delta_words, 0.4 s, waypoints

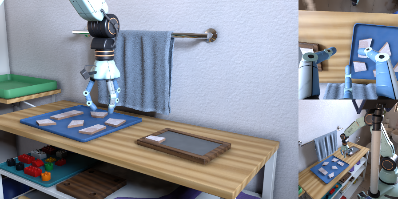R -138 265 1053, 0 100 0, -46 0 89, 60, tips 0 -42 146, 31 18 146, -31 18 146. Base. Camera 369, 0 22 97, 100 -1 0

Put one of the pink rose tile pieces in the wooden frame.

R left 41 down 49 away 65 cw 1 close 2t500505500i502501501m498501501
